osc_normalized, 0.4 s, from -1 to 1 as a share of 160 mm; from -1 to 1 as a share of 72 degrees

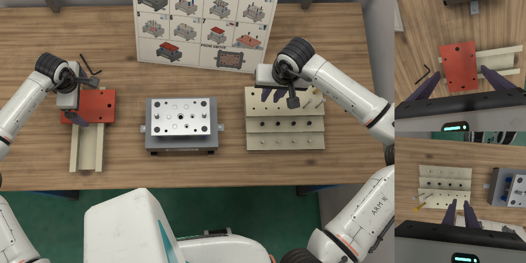R 490 -295 168, 0 0 -100, 18 98 0, 23. L 573 255 65, 0 0 -100, -100 10 0, 128. Base. Camera 178 -46 1104, 25 -3 -97, -12 -99 1

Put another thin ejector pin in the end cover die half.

[-0.028, -0.583, -0.070, 0.005, 0.003, -0.029, 0.64, 0.000, 0.000, 0.000, 0.000, 0.000, 0.000, -1.00, 0.000, 0.000, 0.000]
